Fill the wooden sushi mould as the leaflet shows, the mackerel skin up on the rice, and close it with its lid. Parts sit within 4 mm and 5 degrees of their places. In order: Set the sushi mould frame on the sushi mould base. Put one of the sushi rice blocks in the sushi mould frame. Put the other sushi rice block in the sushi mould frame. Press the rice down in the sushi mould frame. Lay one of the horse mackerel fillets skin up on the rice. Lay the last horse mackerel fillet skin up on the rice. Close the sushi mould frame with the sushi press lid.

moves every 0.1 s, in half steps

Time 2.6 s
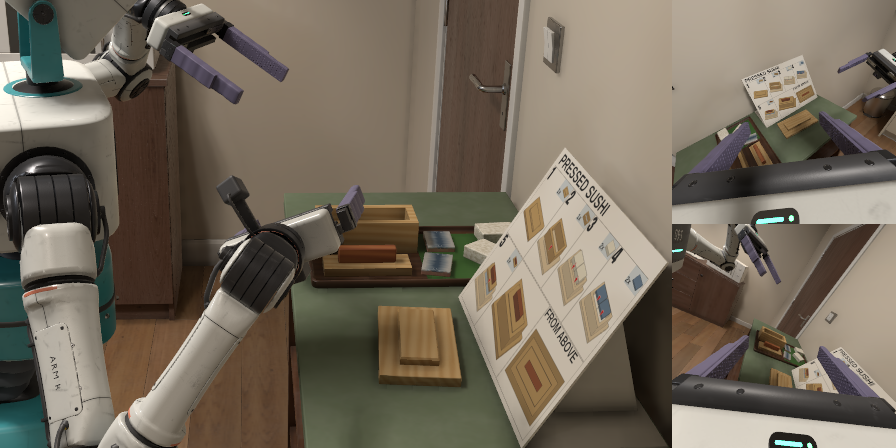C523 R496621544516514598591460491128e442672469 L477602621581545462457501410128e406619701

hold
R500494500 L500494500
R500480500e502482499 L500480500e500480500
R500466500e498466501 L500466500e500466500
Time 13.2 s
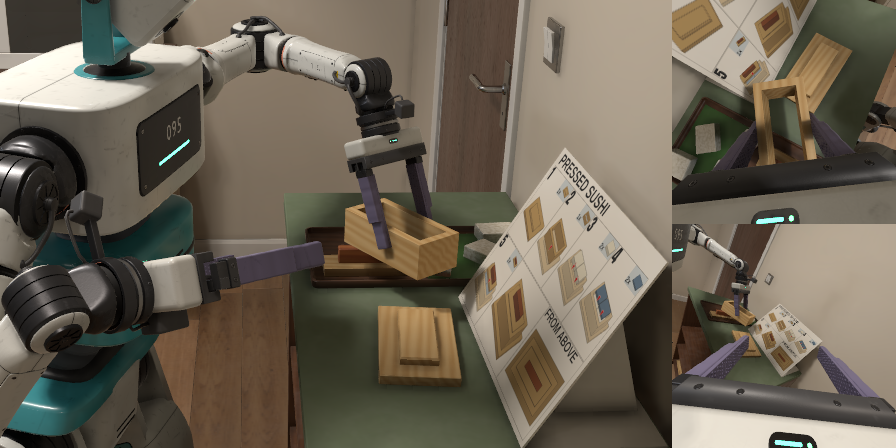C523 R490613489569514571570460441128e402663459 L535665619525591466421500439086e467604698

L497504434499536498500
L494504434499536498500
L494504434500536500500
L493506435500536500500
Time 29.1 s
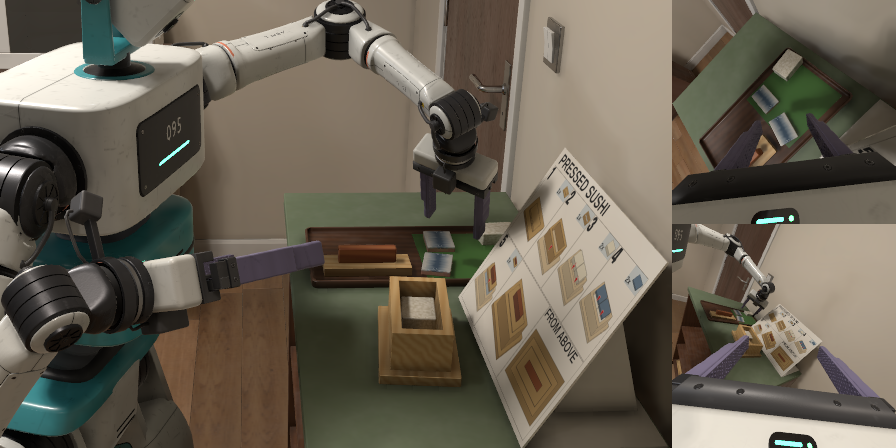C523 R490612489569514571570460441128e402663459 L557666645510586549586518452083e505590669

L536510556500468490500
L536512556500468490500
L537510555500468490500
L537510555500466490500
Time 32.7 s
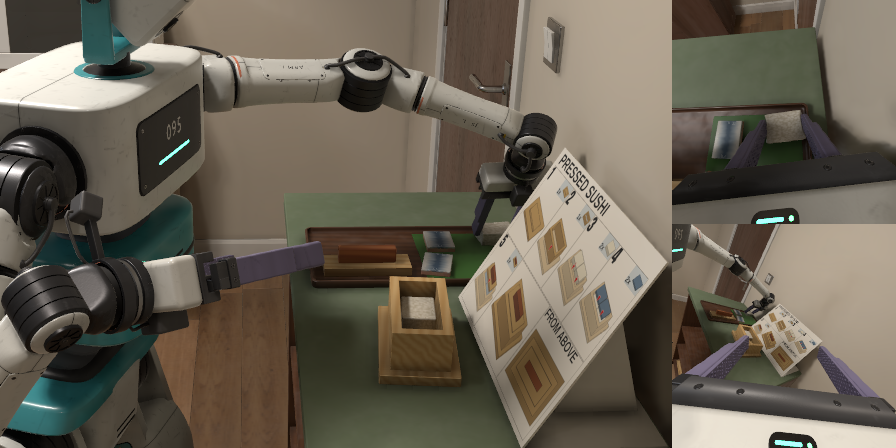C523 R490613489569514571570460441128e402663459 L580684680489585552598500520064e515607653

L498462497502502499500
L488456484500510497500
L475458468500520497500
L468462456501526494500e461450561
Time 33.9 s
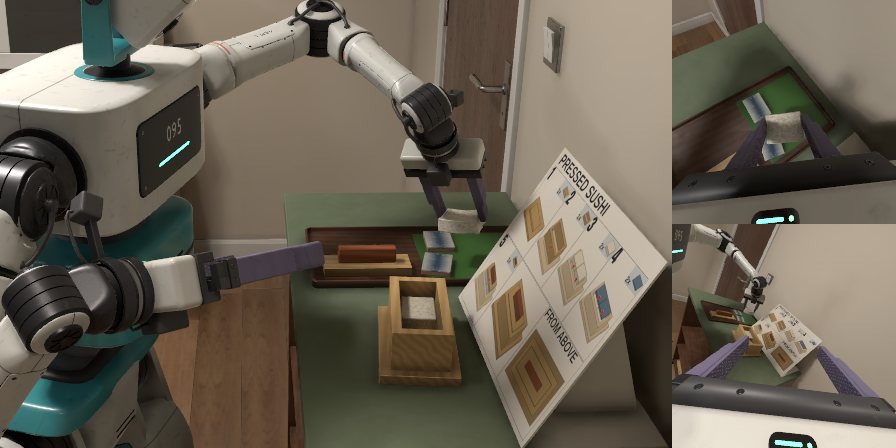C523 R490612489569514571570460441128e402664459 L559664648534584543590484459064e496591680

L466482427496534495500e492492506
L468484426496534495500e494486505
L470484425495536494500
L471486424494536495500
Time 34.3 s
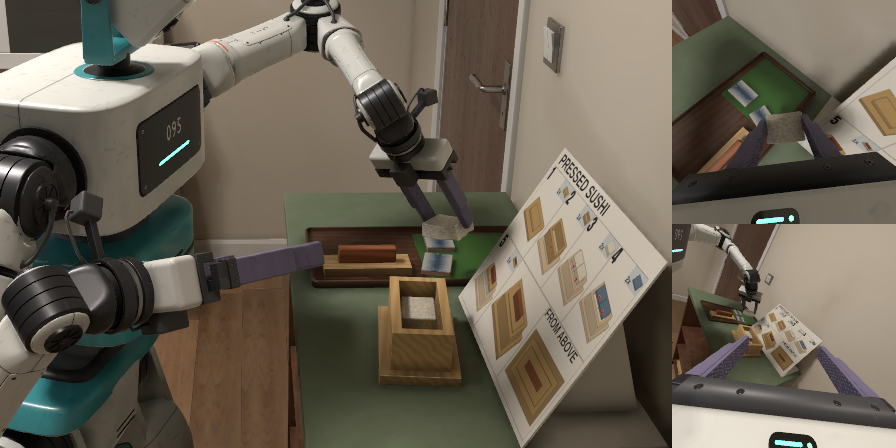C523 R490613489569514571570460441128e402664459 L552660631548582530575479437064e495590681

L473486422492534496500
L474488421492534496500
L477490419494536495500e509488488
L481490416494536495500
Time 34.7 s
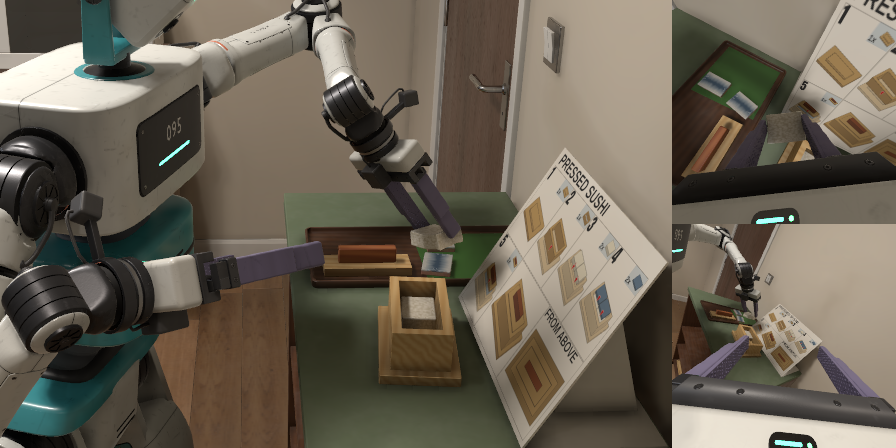C523 R490613489569514571570460441128e402664459 L546658614557581511555472421064e496588679

L484492414492536496500
L485496415490536497500
L487494414490536497500e513494485
L487494411490536497500e515492481
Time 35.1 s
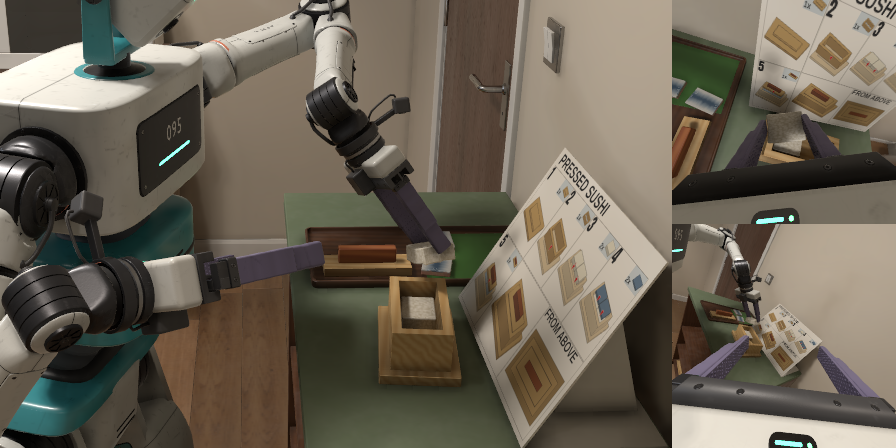C523 R490613489569514571570460441128e402663459 L543656597560580493534467412064e499587675

L485494413490536497500e515496481
L485498415492536499500e517500479
L486502420490534500500e515502481
L489510437492526499500
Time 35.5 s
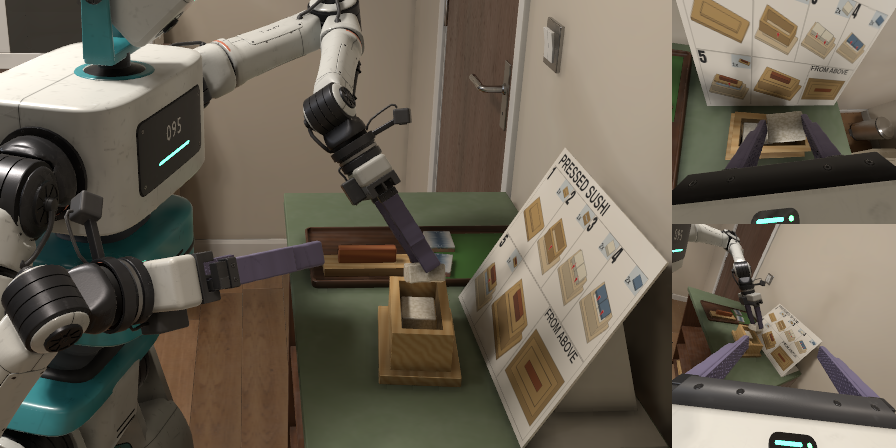C523 R490613489569514571570460441128e402664459 L539656576555578469505460409064e503586670

L493518465494514499500
L496518485497506500500
L498510494
L500504497500502500500
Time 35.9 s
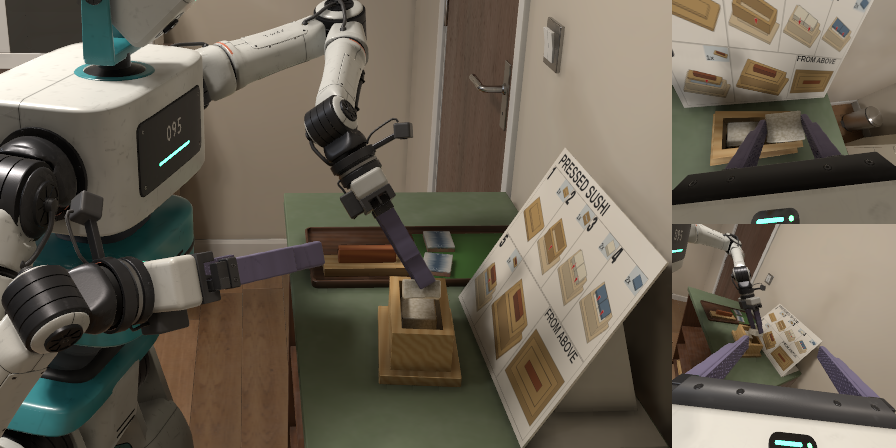C523 R490613489569514571570460441128e402664459 L538659571553577464499458409064e505589668

hold
hold
hold
hold
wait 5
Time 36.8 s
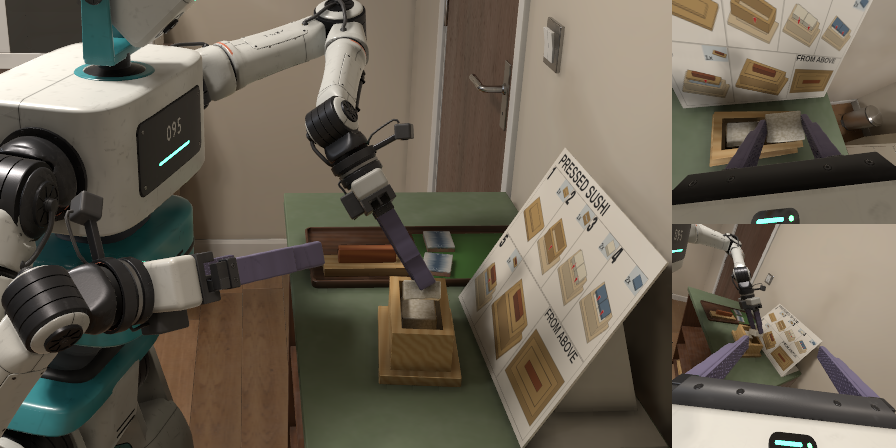C523 R490613489569514571570460441128e402664459 L539659570552577464498458409064e505589668

L500516500
L498534501
L498546501
L500548500
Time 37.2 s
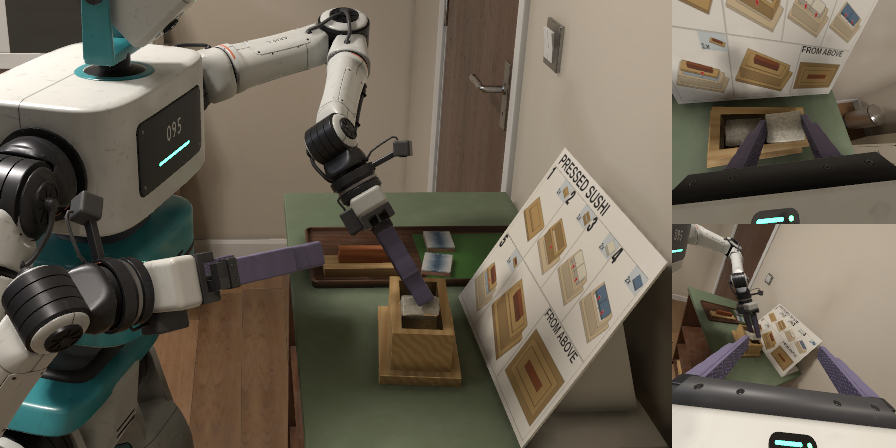C523 R490613489569514571570460441128e402664459 L538666571552577464498458409064e507593667

L500542500e508518494
L500534500498500501513
L500518500
L498506501500500500500
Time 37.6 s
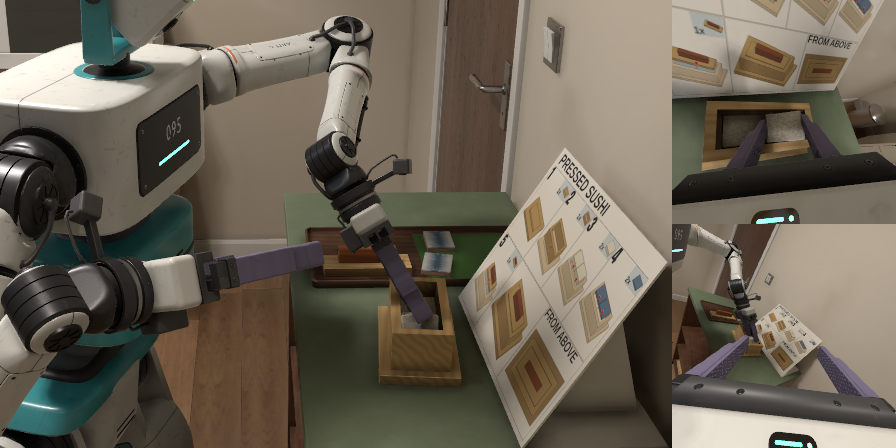C523 R490612489569514571570460441128e402663459 L539673570552577463498458409063e508596666

hold
hold
hold
hold
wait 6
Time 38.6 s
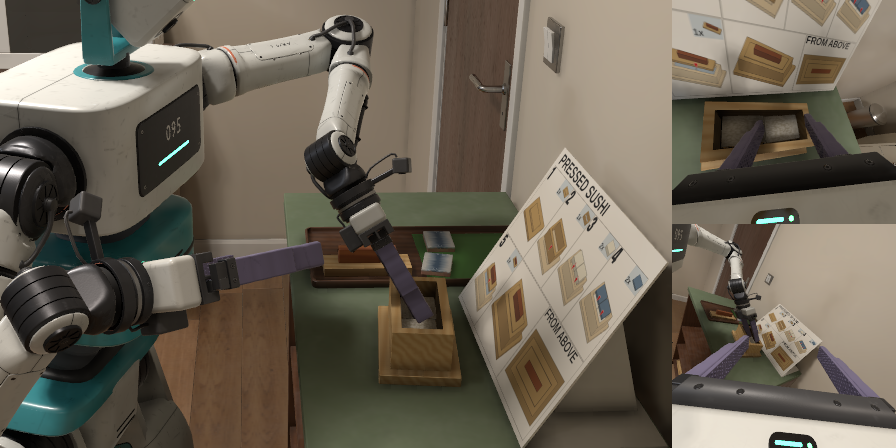C523 R489613489569514571570460441128e402664459 L538672570552577463498458409075e508596666

L500494503
L499480506501500502460
L501480517510502500460
L503490530521502501460
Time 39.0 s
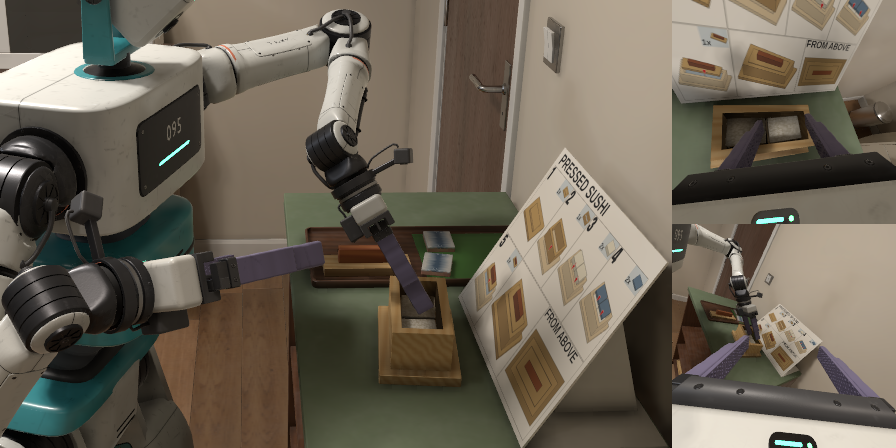C523 R490612489569514571570460441128e402664459 L539669573552579467498463407077e507593667

L502504539530500502460
L503512543531500501460e509470475
L503514543531502501477
L503512543532500503500
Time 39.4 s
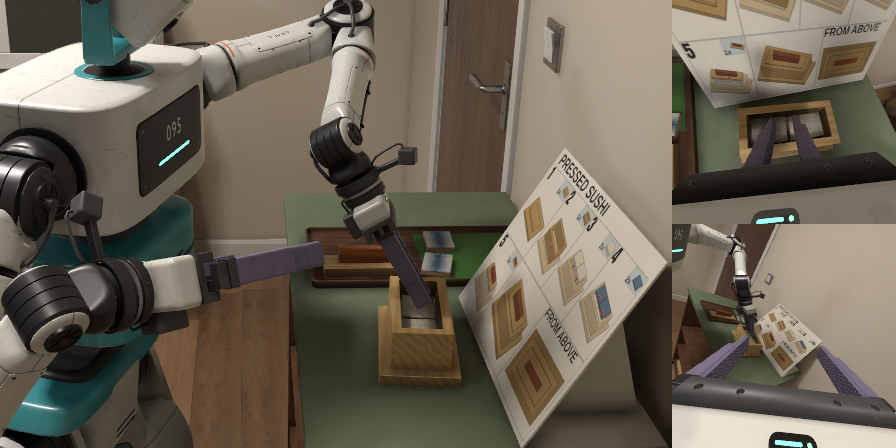C523 R490613489569514571570460441128e402664459 L539671581551585484497483401032e509588662

L504512538530500502500
L502510529521500501500
L501514517513500500500
L499518506
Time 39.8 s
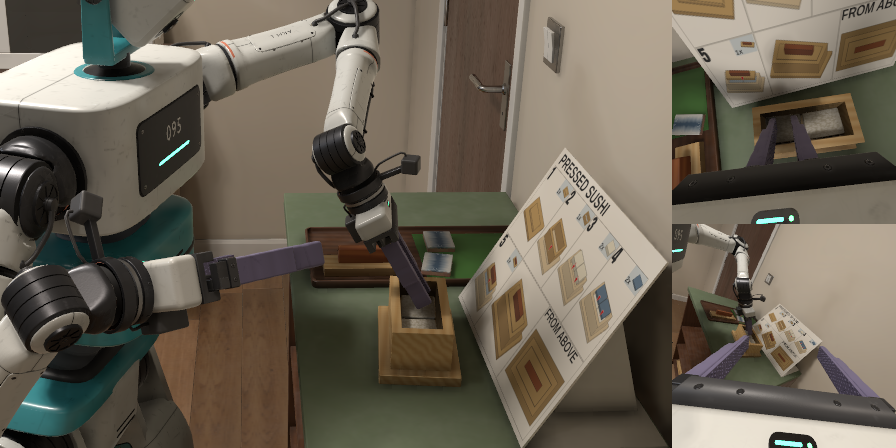C523 R490612489569514571570460441128e402664459 L540674588550587499497500400027e510586658

L500516500
L500512500
hold
L500504503
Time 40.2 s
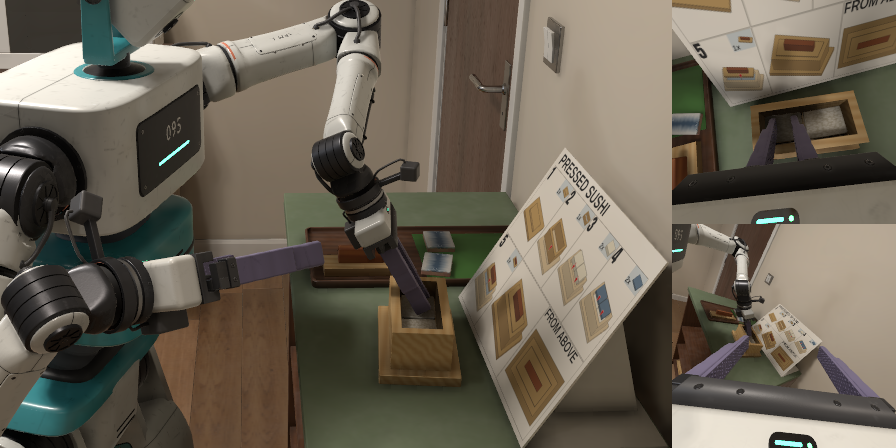C523 R490612489569514571570460441128e402663459 L540676588550586499497500400027e511588657

L499502506500498500500
L498502507
hold
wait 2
L500502500
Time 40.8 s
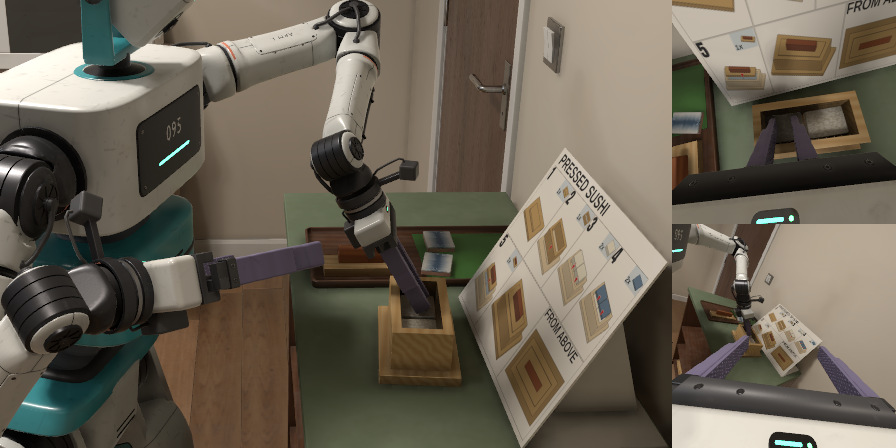C523 R490613489569514571570460441128e402664459 L540676588551586499498500400027e511588658

L500498500
L500490500
L500472500e493480508
L500456497498500501540e488468507
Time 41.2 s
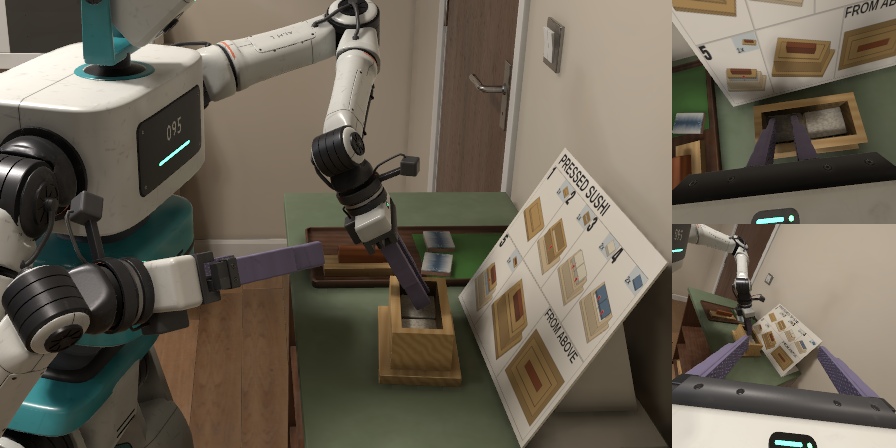C523 R490613489569514571570460441128e402663459 L540674588550587499498500400027e510586658

L500452477500500500540e499470486
L501458459500500500540e509476463
L503468458500500500540
L502476470500500500540
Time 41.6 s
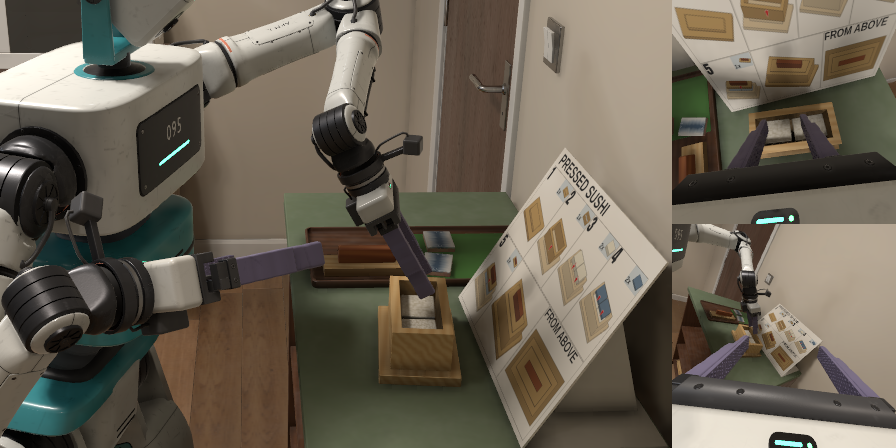C523 R490613489569514571570460441128e402663459 L540665582550587499498500400060e511580653

L499486483500500500540
L500492490500500500540
hold
hold
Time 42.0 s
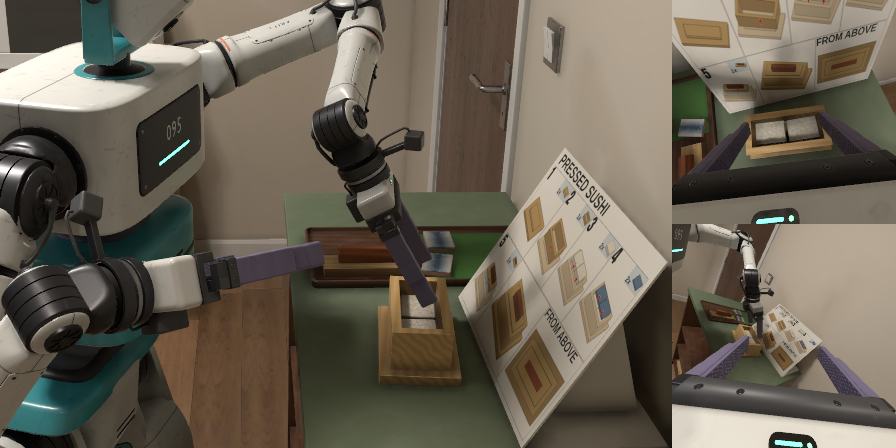C523 R490613489569514571570460441128e402663459 L540662579550587499498500400128e511579650

hold
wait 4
L500500500500500500460
L500500500500500500460
L500500500500500500460
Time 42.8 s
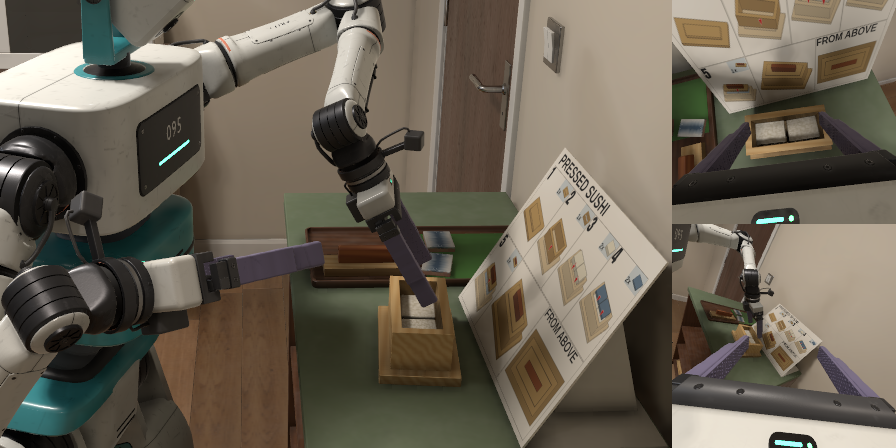C523 R490613489569514571570460441128e402663459 L540662579550587499498500400116e511579650

hold
L500500500500500500460
L500500500500500500460
L500500500500500500460
L500500500500500500460
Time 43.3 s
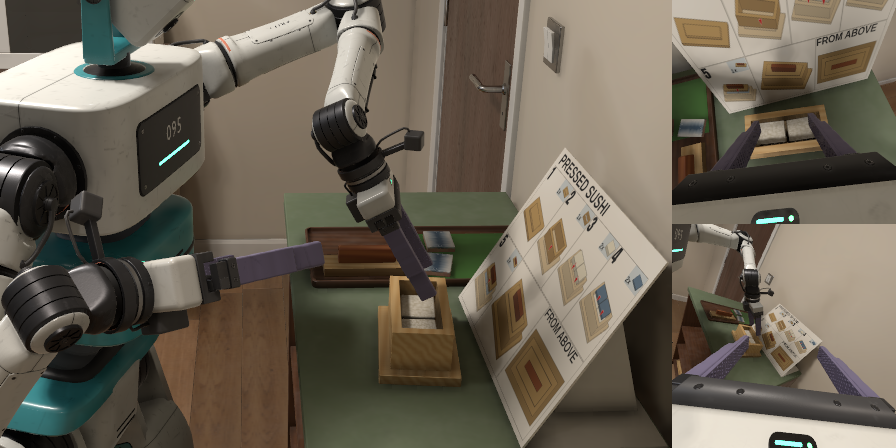C523 R490613489569514571570460441128e402663459 L540662579550587499498500400088e511579650

hold
L500500500500500500460
L500500500500500500478
hold
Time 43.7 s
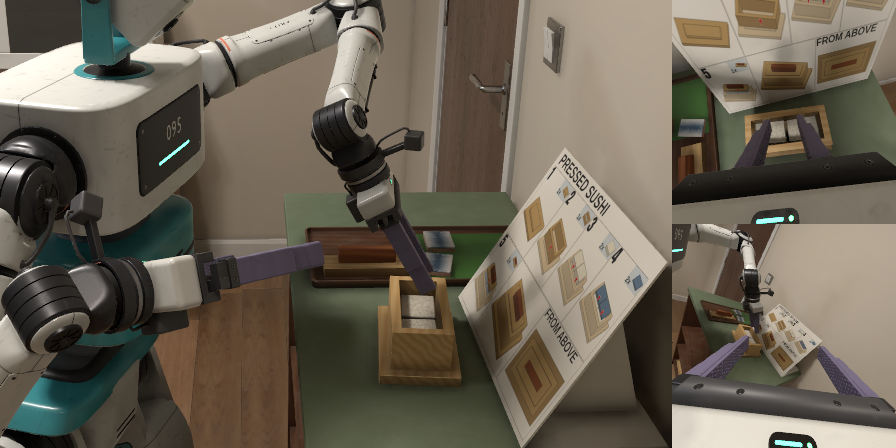C523 R490613489569514571570460441128e402663459 L540662579550587499498500400048e511579650

hold
hold
hold
hold
L501506504
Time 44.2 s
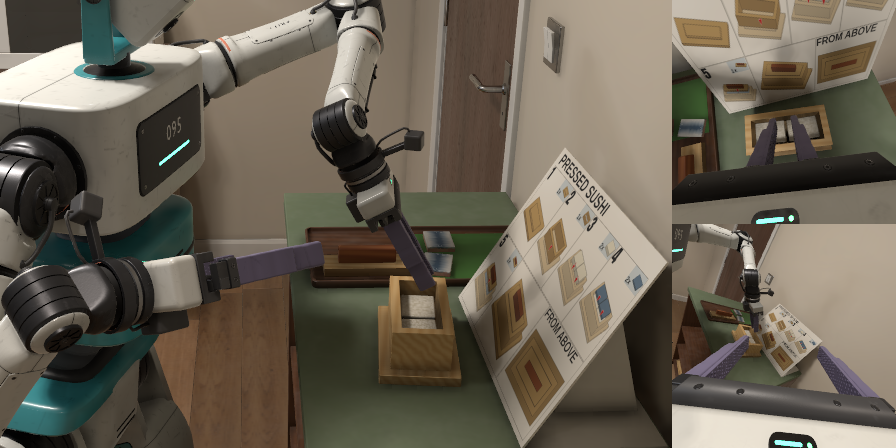C523 R490613489569514571570460441128e402663459 L540662579550587499498500400027e511579650

L500514513
L498526524
L499540534
L501542537500498500500
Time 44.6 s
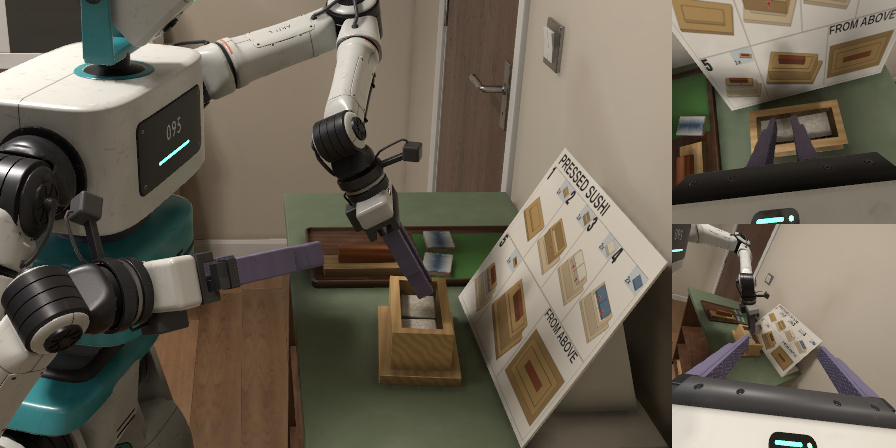C523 R490613489569514571570460441128e402663459 L540669585550587499498500400027e511582655

L499536531
L499528521
L499524508e501506504
L500520503
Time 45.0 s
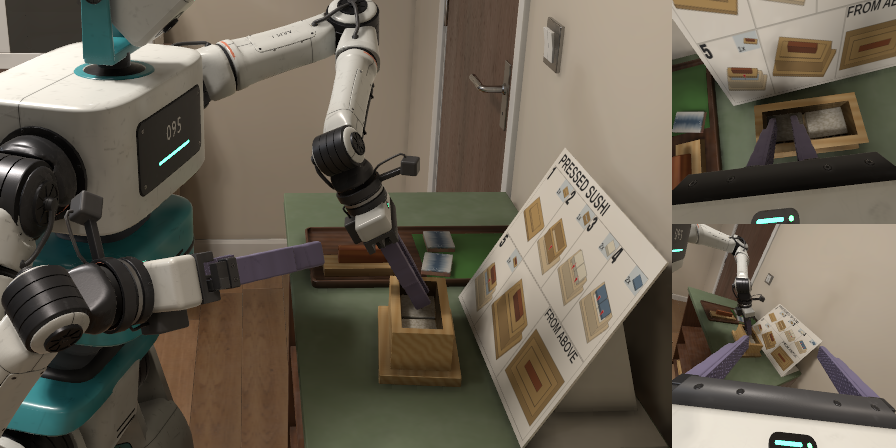C523 R490613489569514571570460441128e402663459 L540675589550587499499500400027e510586658

L500512500
L499508498
L500504497
L501504494500502500500
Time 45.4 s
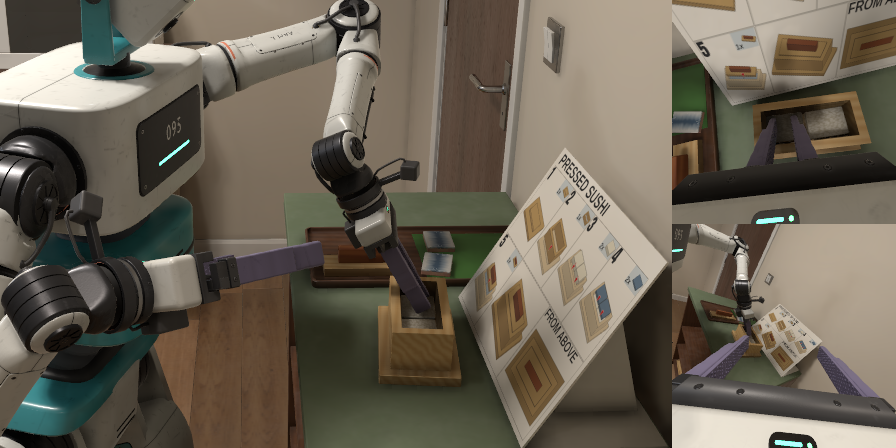C523 R490612489569514571570460441128e402663459 L540676588550586499499500400027e511587657

L501502494
L501502494
hold
hold
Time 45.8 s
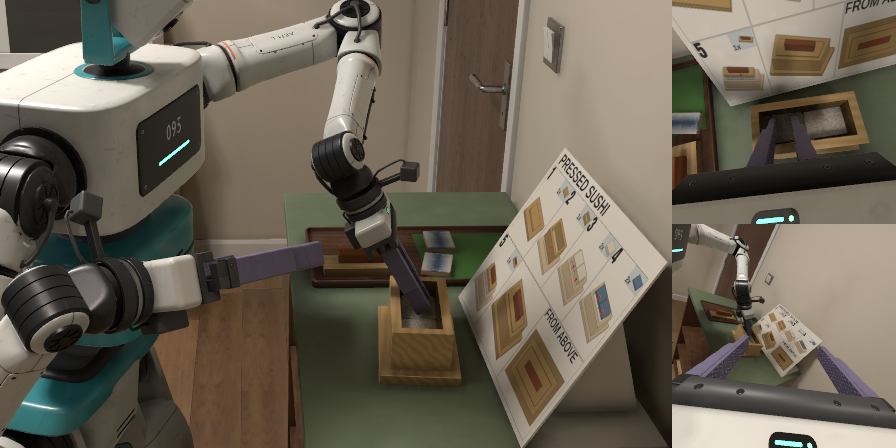C523 R490613489569514571570460441128e402663459 L540676588550586499498500400027e511587656

L500502500
L500498503
L500494500
L500480500
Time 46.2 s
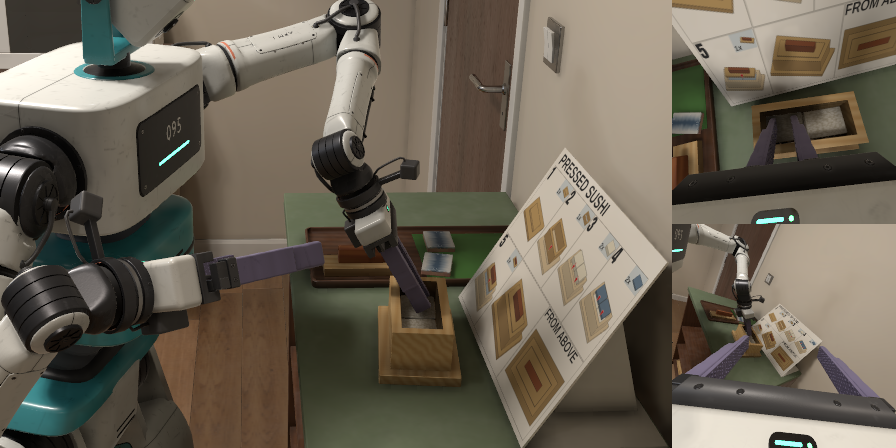C523 R490613489569514571570460441128e402664459 L540675588550587499498500400027e511587657

L500462500
L500452487500500500540
L500456467500500500540e504468472
L503462458500500500540
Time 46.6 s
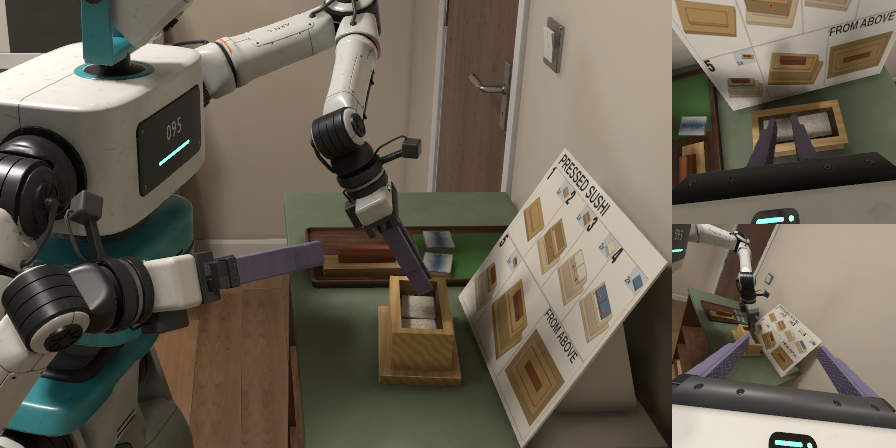C523 R490612489569514571570460441128e402664459 L539666584550587499498500400027e510582655

L503472465500500500540
L501482479500500500540
L501490489500500500540
L501494494500500500540
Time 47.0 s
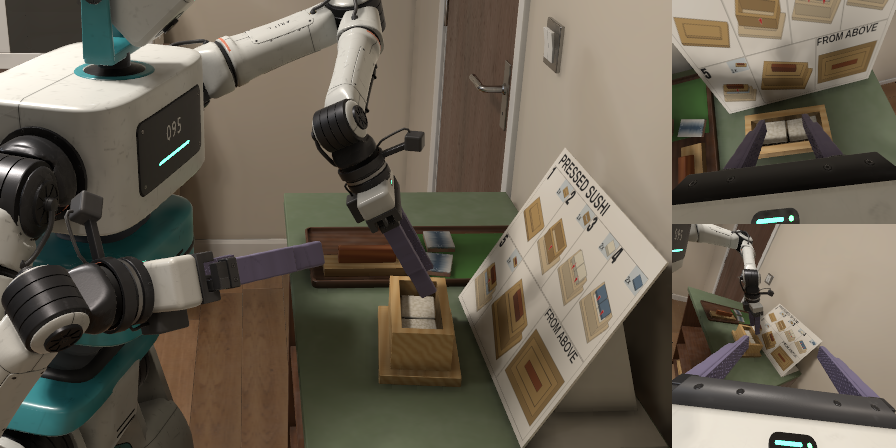C523 R490613489569514571570460441128e402663459 L540662579550587499498500400067e511579650

L500498500500500500540
L500500500500500500540
L500500500500500500530
hold
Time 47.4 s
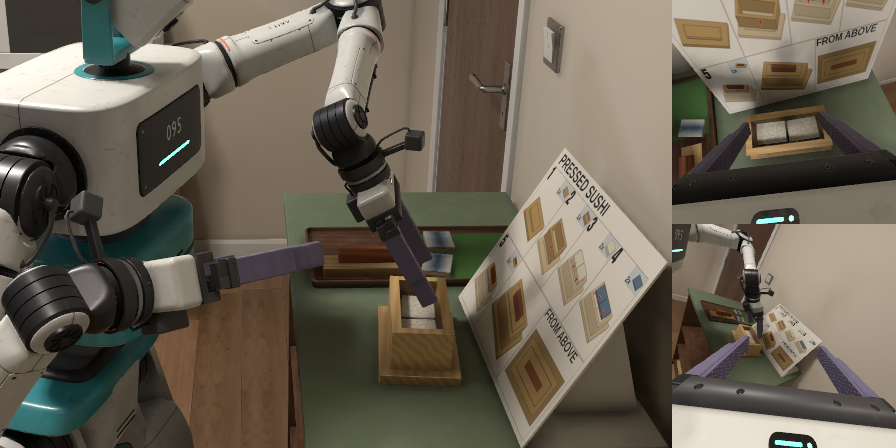C523 R490613489569514571570460441128e402663459 L540662579550587499498500400128e511579650

hold
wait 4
L507500515499500498460
L516498533500502497460
L524496557501504494460
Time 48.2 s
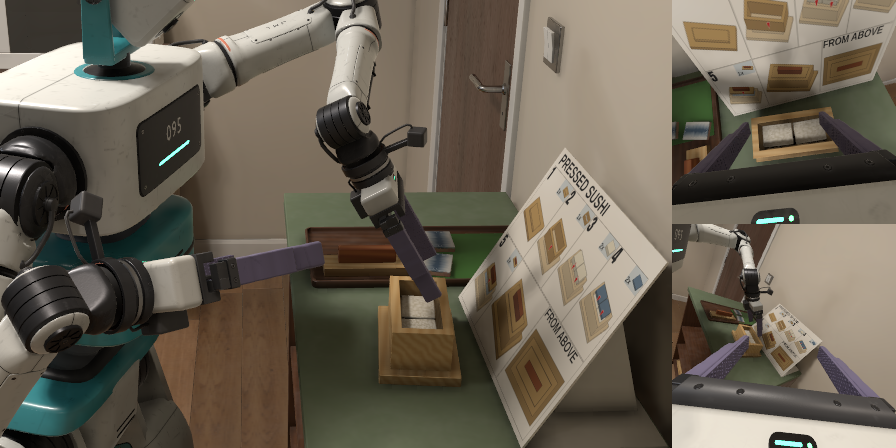C523 R490613489569514571570460441128e402663459 L542661584551586498497500400128e510579654

L532498577499504493500e459514585
L530502591498504491500e445522596
L526506596500506490473e435534596
L521510595500506490500e427556595
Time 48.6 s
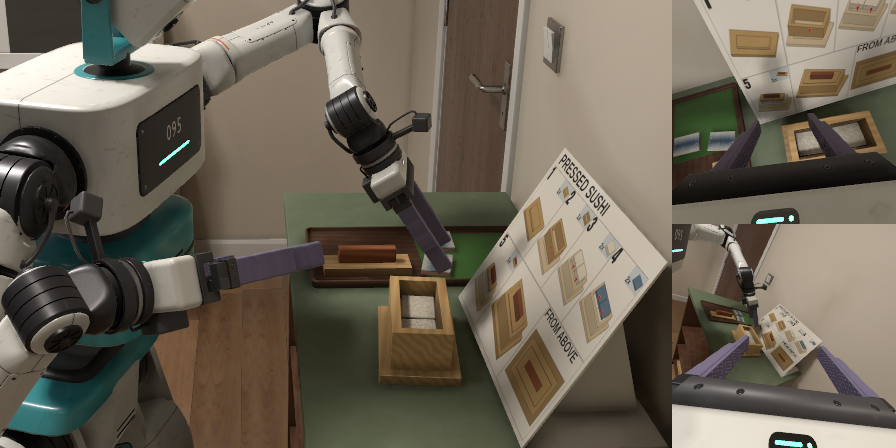C523 R490613489569514571570460441128e402664459 L549662604557582495492500400088e498585675

L516514596500504490500e416566591
L512520597500504490500e404570582
L505524595501504492500
L499528597501504492500
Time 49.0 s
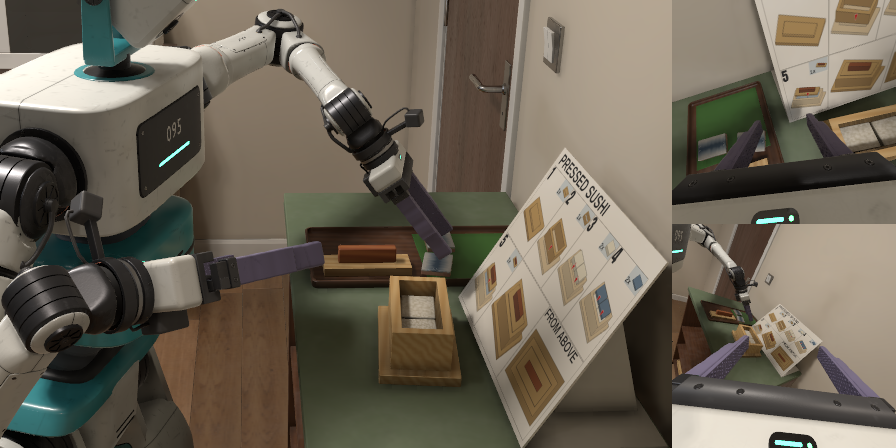C523 R490612489569514571570460441128e402664459 L551667625562578493489500401083e477600694

L494532593498506491500
L489534587498504491500
L489532577499502493500
L492524555501502494500
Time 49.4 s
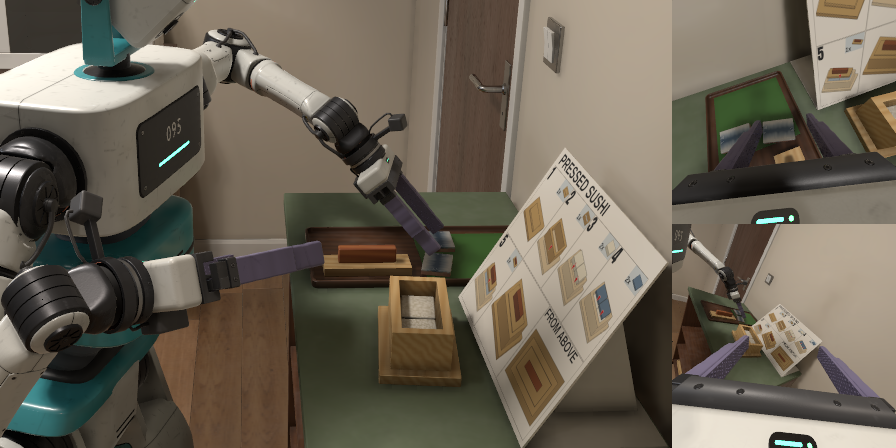C523 R490612489569514571570460441128e402664459 L549674643566574490485500401083e453610701

L495514532
L497508515
L499504508500500500500
hold
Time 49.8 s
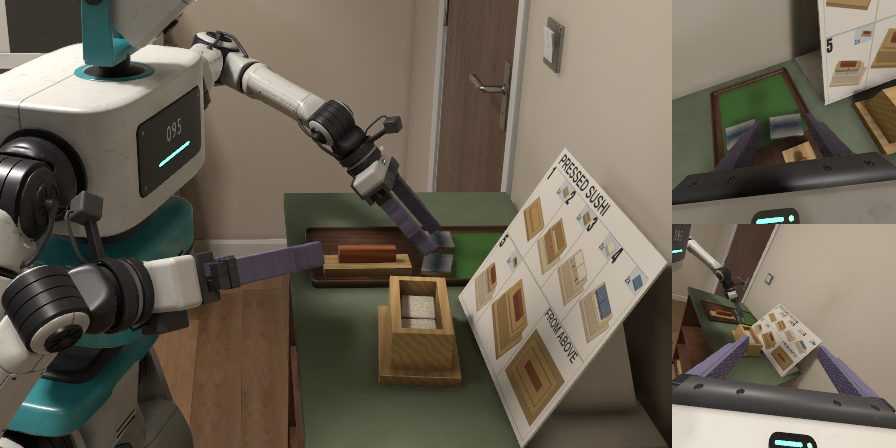C523 R490613489569514571570460441128e402664459 L548675647567573490485500401083e447612702

hold
hold
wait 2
L509514498e517490499
L519528495e536478500
